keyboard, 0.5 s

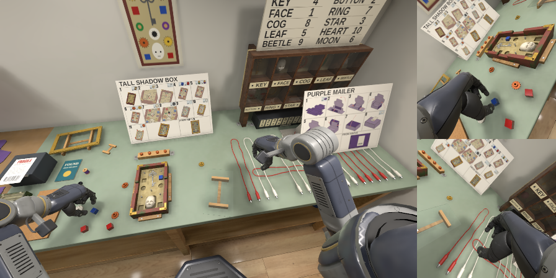R 181 475 333, 0 100 0, -31 0 95, 24, tips 15 19 124, 15 74 125, 7 43 74, -10 40 66, -21 39 59. L -415 570 207, 0 100 0, -32 0 -95, 11, tips 15 -29 124, 15 -65 126, 6 -44 74, -9 -40 66, -21 -39 60. Base. Camera 619, 0 73 68, 100 0 0

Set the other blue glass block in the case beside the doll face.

L> d1 f8 z2 thumb 0 2 0 index 0 -2 0
